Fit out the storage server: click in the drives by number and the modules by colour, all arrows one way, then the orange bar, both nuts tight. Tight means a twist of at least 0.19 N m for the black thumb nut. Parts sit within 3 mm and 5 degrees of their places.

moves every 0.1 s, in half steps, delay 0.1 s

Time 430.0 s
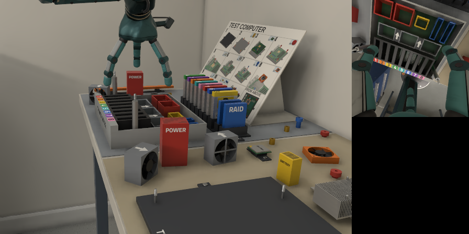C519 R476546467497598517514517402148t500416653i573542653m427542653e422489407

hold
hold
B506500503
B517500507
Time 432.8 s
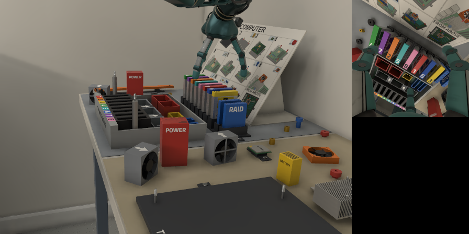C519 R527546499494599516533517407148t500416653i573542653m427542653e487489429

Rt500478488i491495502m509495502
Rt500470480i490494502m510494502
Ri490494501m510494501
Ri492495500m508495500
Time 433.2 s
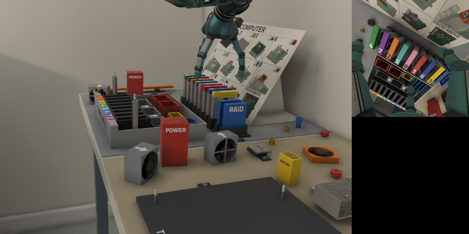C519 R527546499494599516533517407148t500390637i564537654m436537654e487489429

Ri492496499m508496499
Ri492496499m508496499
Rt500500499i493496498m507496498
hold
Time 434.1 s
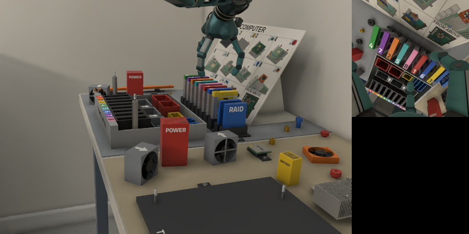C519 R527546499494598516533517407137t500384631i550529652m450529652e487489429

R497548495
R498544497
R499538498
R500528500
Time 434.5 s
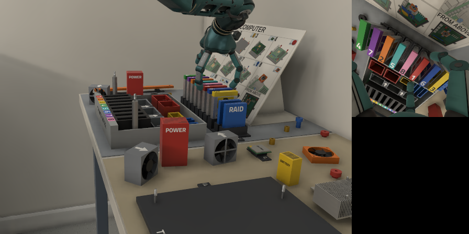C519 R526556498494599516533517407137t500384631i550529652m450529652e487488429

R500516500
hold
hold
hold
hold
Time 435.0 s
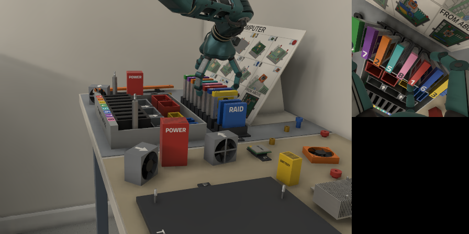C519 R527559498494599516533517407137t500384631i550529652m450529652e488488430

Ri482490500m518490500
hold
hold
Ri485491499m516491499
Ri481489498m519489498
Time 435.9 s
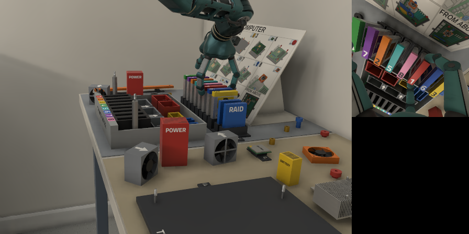C519 R527559498494599516533517407123t500384631i540523654m459523654e488488430

R500474500
R500446500
R500428500
R491426497
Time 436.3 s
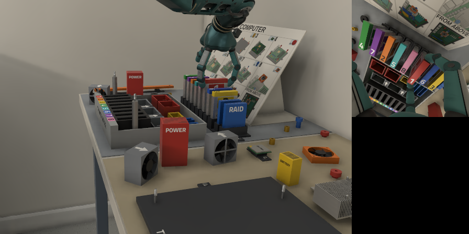C519 R527552498494598516533517407123t500384631i540523655m459523655e487489429

R462442486
R429466475
R406486468
R396494472
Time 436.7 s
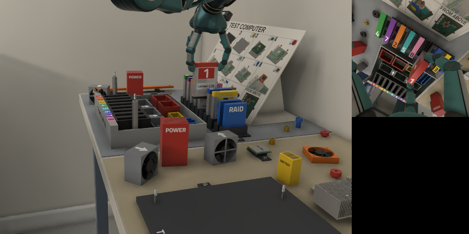C519 R516541494494598516533517407123t500384631i540523655m459523655e480495424

R392498491
R392498510501500502500
R394498524
R394500531
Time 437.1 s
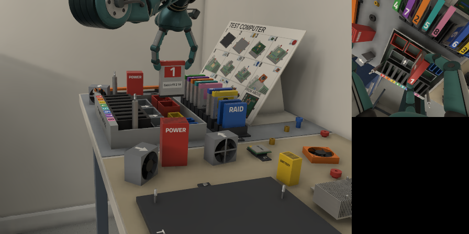C519 R493541493494598517533518407123t500384631i540523655m459523655e465503417

R394500531
R394498528502498499500
R397498529
R403500527501500502500
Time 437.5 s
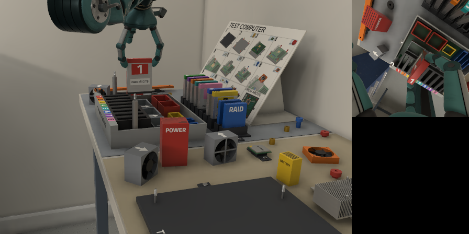C519 R470541500495598517534518408123t500384631i540523655m459523655e456505415

R426506522
R454512513
R478510507
hold
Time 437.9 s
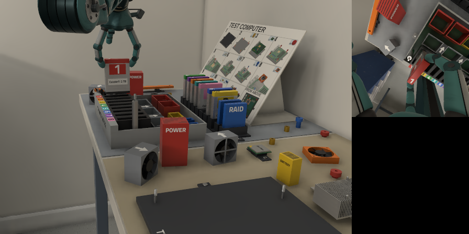C519 R455543504494598517533518407123t500384631i540523655m459523655e451505415

hold
hold
hold
hold
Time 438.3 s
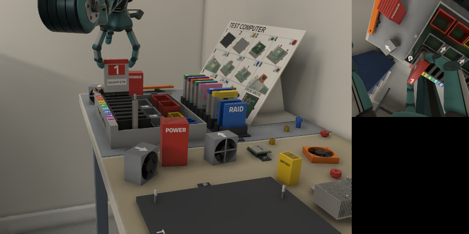C519 R455543504494598518533519408123t500384631i540523655m459523655e451505415

hold
R501500497503500501500
R502502496504500502500
R502508499
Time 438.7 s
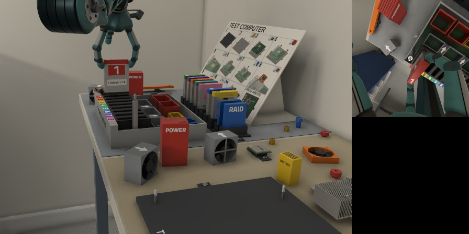C519 R455544504494598519533520408123t500384631i540523655m459523655e451506414

R502512499
R500512500
R500510500
R500506500
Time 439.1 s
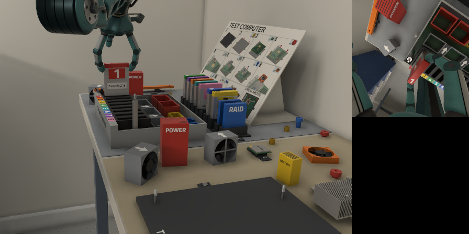C519 R455546504493598519533521408123t500384631i540523655m459523655e451506413

hold
hold
hold
R500514500
R500532500
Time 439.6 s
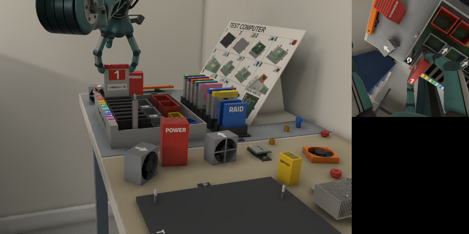C519 R456547504493598519533521408123t500384631i540523655m459523655e451506413

R500544500
R500544500
R502532499
R499516498
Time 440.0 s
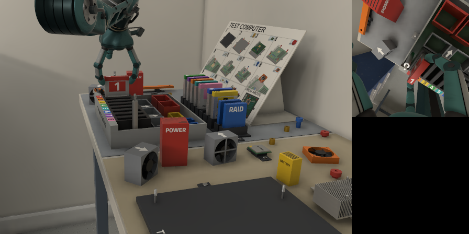C519 R456556504493598519533520408123t500384631i540523655m459523655e450506413

hold
hold
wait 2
Ri514508500m486508500
Ri521512498m479512498
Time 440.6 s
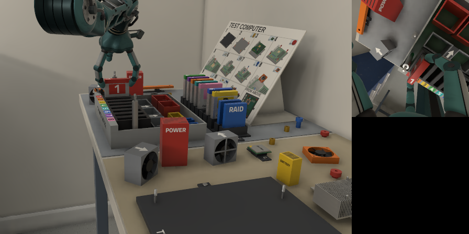C519 R455557504493598519533521408123t500384631i540523655m459523655e450506412

Ri525514497m475514497
Ri509505498m493504498
Ri495497499m506497499
Ri489494500m511494500
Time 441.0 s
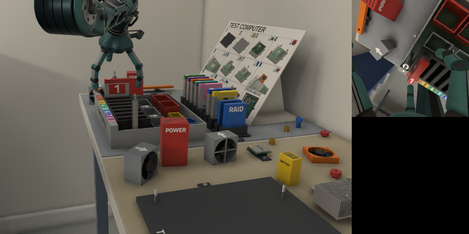C519 R455557504493598519533520408148t500384631i562536653m438536653e450506412

hold
Ri496497500m504498500
hold
hold
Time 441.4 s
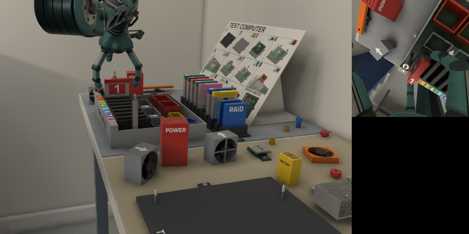C519 R455557504493598519533520408139t500384631i551529653m449529653e450506412

hold
R500474500
R497452499
R478458495
R456478491
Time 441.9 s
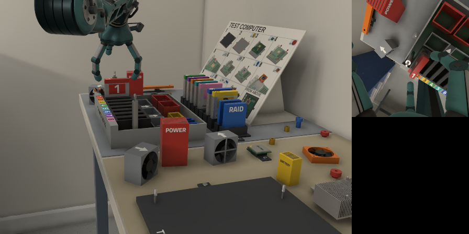C519 R455551504493598520533521408138t500384631i551529653m449529653e450506412

R444492486
R447502489
R467514493
R489524498
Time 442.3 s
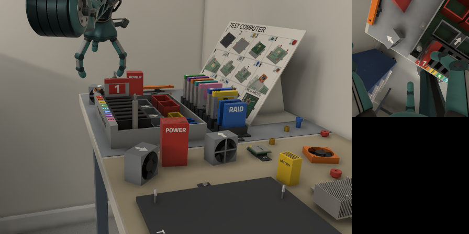C519 R444550501493598519533520408138t500384631i551529653m449529653e448507409

R500530500
R501536497
R498534497
Ri502501503
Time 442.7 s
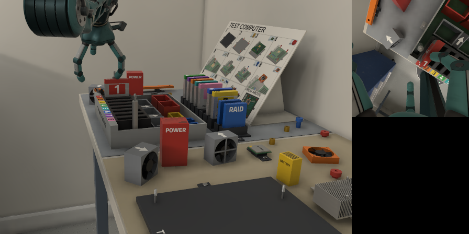C519 R444552501496598521533521408137t500384631i549528651m449529653e447507409

Ri500500504
R500528500i498499505
R500526500i496498505
R497508499499498510500
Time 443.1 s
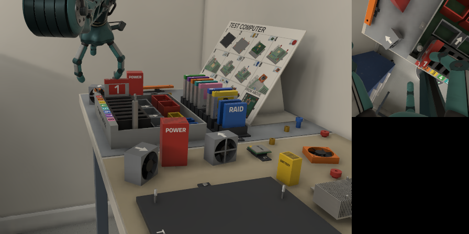C519 R444552501498598520533520408136t500384631i548528652m449529653e447507409

R497486499i499500504
R499464503i502501502
R507440503i503502499
R524424504i503501497
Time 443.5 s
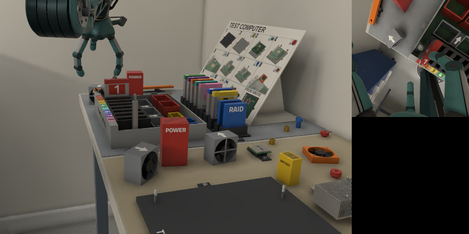C519 R444547502494598520533520408137t500384631i548528656m449529653e447507409

R545422507
R569442518498500501500
R587466524i500500499
R597486528497500499500
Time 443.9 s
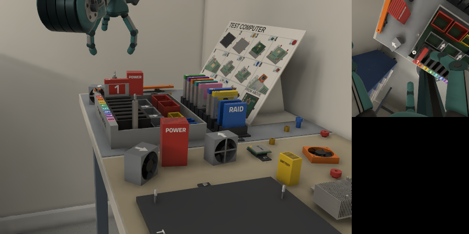C519 R455533504493598520533521408138t500384631i550529653m449529653e450505416

R597496525
R598498522
R598498522
R599500524499500498500
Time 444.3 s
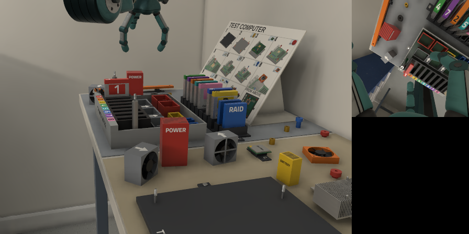C519 R476532510493598519533520408138t500384631i550529653m449529653e459501425

R600500526
R597500525
R597500525499502498500
R596500523
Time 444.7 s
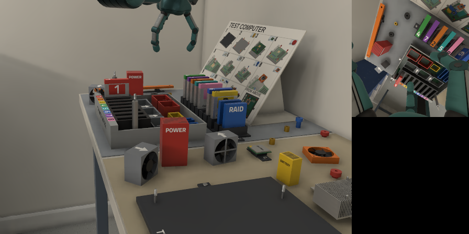C519 R498532515494598518533519408138t500384631i550529653m449529653e471494433

R592498521
R579500518
R559500514
R532500508499500498500
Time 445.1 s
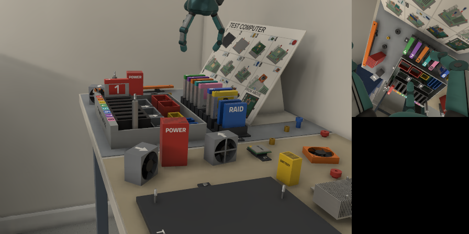C519 R517532519494598517533518407138t500384631i550529653m449529653e484483441

hold
hold
R497500499
hold
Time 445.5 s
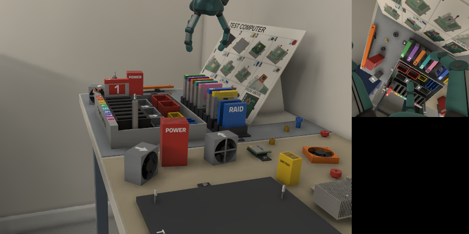C519 R519531520495598517533518407138t500384631i550529653m449529653e486479443

R500510500e500510500
R500526500e500526500
R500542500e500538500
R500550500e500542500
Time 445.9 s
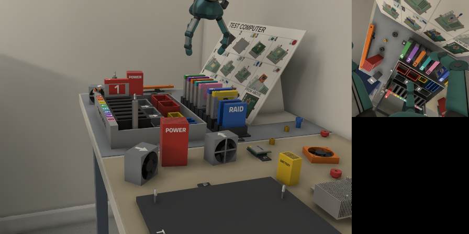C519 R519536520495598517533518407138t500384631i550529653m449529653e486482443

R500548500e500540500
R500542500e500538500
R500538500e500538500
R500532500e500538500
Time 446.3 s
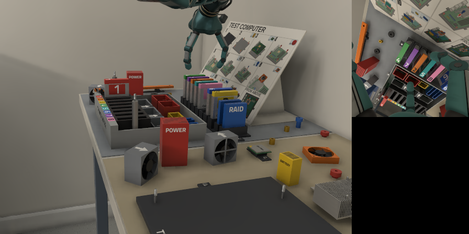C519 R519546520495598517533518407138t500384631i550529653m449529653e486491443

R500520500e500536500
hold
hold
hold
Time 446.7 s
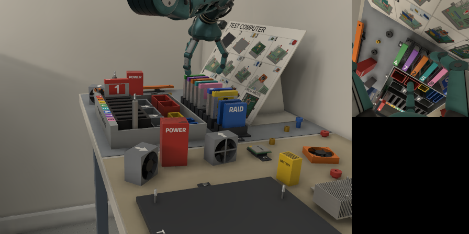C519 R519549520495598517533518407138t500384631i550529653m449529653e486498443

hold
hold
R501526497
R501548497499500503500
R501548497
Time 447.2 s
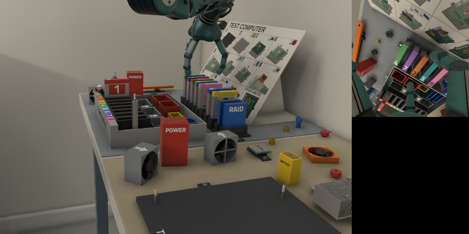C519 R519551520495598517533518407138t500384631i550529653m449529653e486497443

R502534499
R499520498
hold
hold
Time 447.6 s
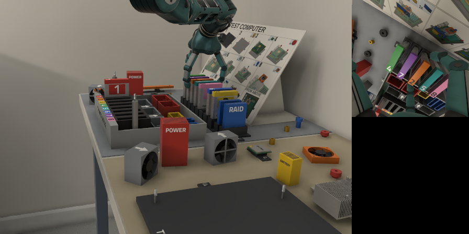C519 R519559520493598516533518407138t500384631i550529653m449529653e487496443

R500500500
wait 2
Ri490495500m509495500
Ri482490500m519489500
hold
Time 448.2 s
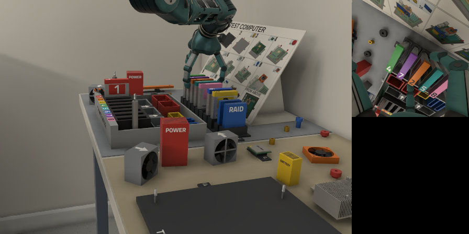C519 R519559520493598517533518407135t500384631i548528653m451528653e487497443

Ri489494500m514492499
Ri483490498m521488496
hold
Rm521488496
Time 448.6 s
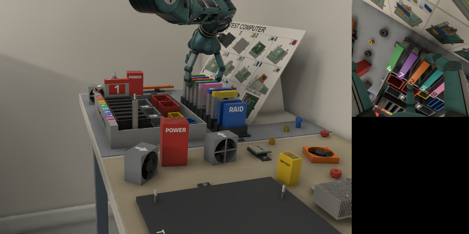C519 R519559520494598517533518407123t500384631i541523654m460523654e487497443

Ri482490497
Rm520489496
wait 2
R501476502
R501450502
R500434500
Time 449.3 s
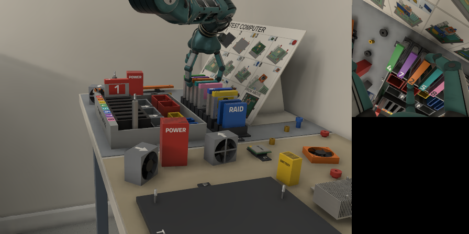C519 R519557520494598516533518407123t500384631i541524654m460523654e487497443

R495430496
R474440489
R446458480
R424480471
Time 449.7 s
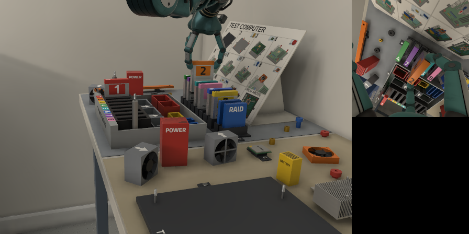C519 R517544519494598517533518407123t500384631i541524654m461523654e485499442

R410492468500498500500
R404498467
R403498465
R405498464
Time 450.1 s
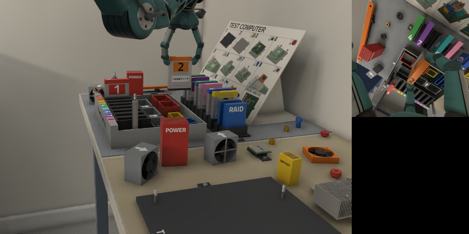C519 R498541512494598517533518407123t500384631i541524654m461523654e473510434

R406500465
R406500465
R406498465
R409498466
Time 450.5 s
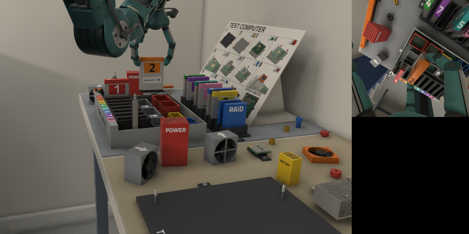C519 R478541504494598517533518407123t500384631i541524654m461523654e462518425

R417500468501498502500
R437508476
R460512486500500500500
R481508493
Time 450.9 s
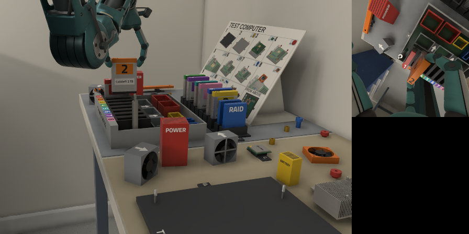C519 R460542498493598518534519408123t500384631i541524654m461523654e453522417

hold
hold
hold
hold
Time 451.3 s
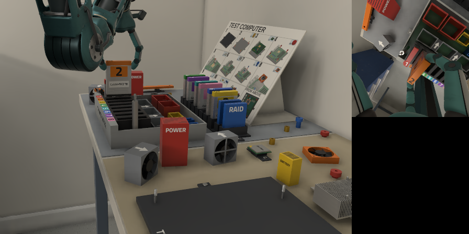C519 R458543497494598518534519408123t500384631i541524654m461523654e452523415

hold
hold
R499502498502498499500
R499506498
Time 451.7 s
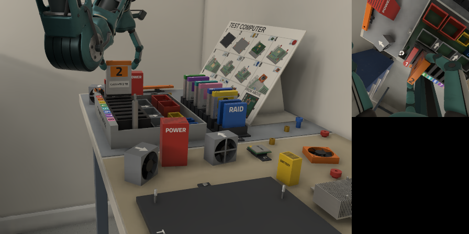C519 R458543497494598518534519408123t500384631i541524654m461523654e452523416

R499510498502498499500
R499512498
R499512498
R500510500
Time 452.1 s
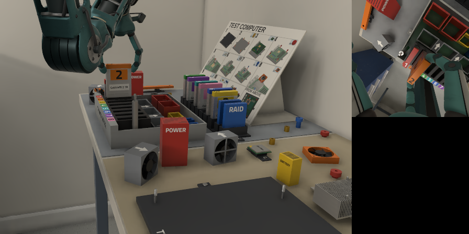C519 R458546497494598519535520408123t500384631i541524654m461523654e452523414

R500506500
hold
hold
hold
R500514500
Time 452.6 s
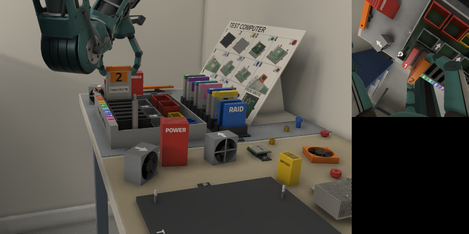C519 R458547497494598519535520408123t500384631i541524654m461523654e451524413

R500532500
R500544500
R501546497
R501532497
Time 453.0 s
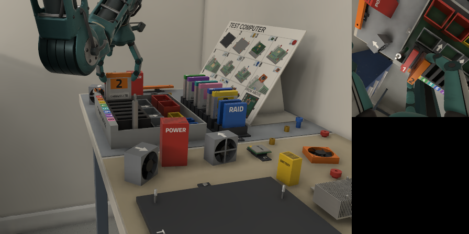C519 R458553497494598519535519408123t500384631i541524654m461523654e451524411

R500514500
R500504500
R500502500
hold
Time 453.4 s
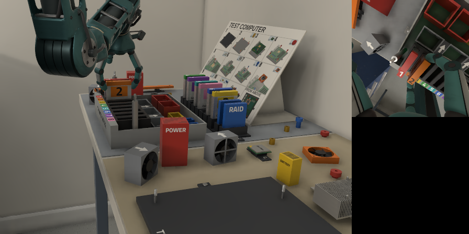C519 R458558497494598519535520408123t500384631i541524654m461523654e450524409

hold
Ri511506500m485509500
Ri517510499m476514498
Ri522513497m475514497
R500502500i507504498m491505498
Ri496498499m506497499
